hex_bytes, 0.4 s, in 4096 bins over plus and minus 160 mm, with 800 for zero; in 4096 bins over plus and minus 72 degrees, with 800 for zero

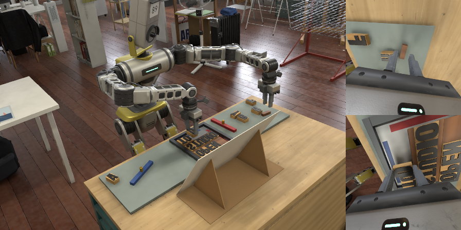R 8 835 1261, 0 100 0, 60 0 -80, 50. L 406 826 1434, 0 100 0, 45 0 -89, 30. Base. Camera 904, -5 51 86, 100 10 0

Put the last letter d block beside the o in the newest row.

7F18108F18007FF7F29EC800800800800800800BAF800800800
